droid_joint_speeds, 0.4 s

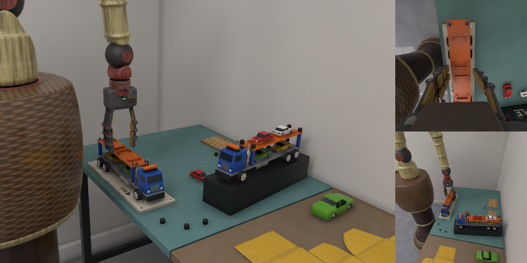R joints 1 6 66 101 2 7 -79, 374 -3 118, 0 0 -100, 97 -23 0, 65. Torso joints 399. Base. Camera -354 -944 573, 72 62 -33, 66 -75 4

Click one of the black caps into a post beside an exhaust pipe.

[0.42, -0.19, -0.05, 0.18, 0.01, 0.06, -0.42, 0.51, 0.000, 0.000, 0.000, 0.000]
